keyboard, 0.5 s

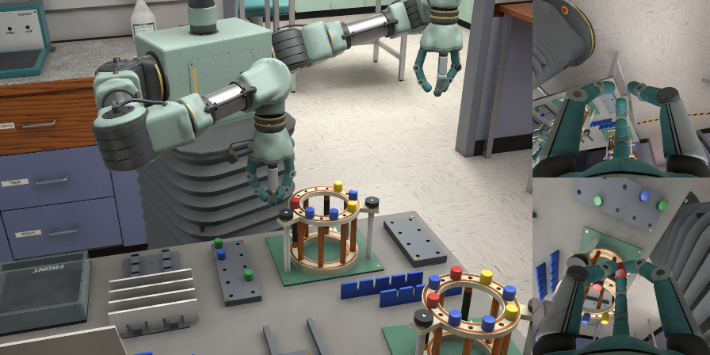R -9 582 1025, -1 100 0, -7 0 100, 11, tips 0 -14 145, 12 6 146, -12 6 146. L 376 461 1294, 0 100 0, 91 0 41, 22, tips 0 19 147, 16 -10 146, -16 -9 147. Base. Camera 730, -2 47 88, 100 3 0

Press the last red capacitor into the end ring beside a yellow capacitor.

R> d74 r7 w43 q6 x11
